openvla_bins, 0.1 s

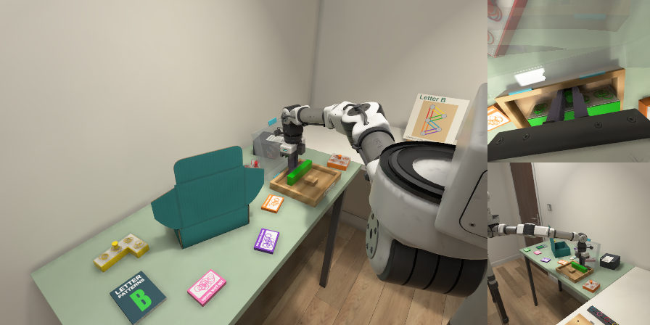R 196 25 1074, 9 88 47, 63 -41 66, 15. Base. Camera 599, -2 -87 -50

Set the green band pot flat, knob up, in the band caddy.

128 127 127 130 126 130 27 128 128 128
